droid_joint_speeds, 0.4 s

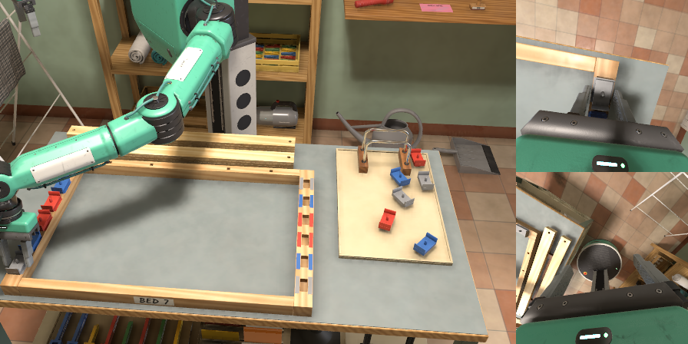R joints 115 36 -89 110 -66 98 -104, 486 -120 321, 0 0 -100, 0 -100 0, 110. L joints 83 39 -88 50 -104 78 61, 790 472 52, 15 16 -98, 75 -67 0, 42. Torso joints 594. Base. Camera 825 1452 1012, -45 -61 -65, -80 60 0

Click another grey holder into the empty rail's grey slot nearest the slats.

[0.00, 0.00, 0.00, 0.00, 0.00, 0.00, 0.00, 0.00, 0.09, 0.00, 0.03, -0.02, 0.05, 0.12, -0.07, 0.62, 0.000, 0.000, 0.000, 0.000]
